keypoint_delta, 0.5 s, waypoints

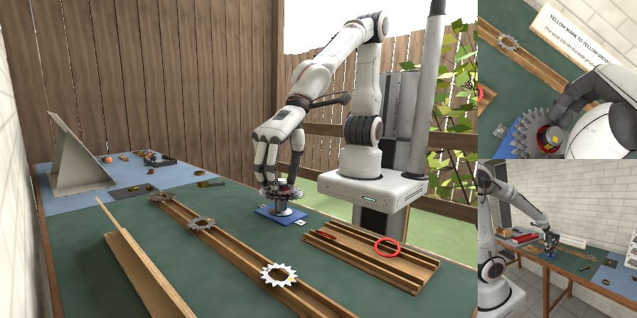R 106 207 649, 0 100 -1, -78 -1 -62, 51, tips 21 29 176, 34 101 178, 9 101 178, -14 59 83, -31 58 75. Base. Camera 302, 0 22 98, 100 2 0

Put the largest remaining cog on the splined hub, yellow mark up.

R457473514524501522475500477t500483501i500519500m500519500r500499507l501497506 B500500500
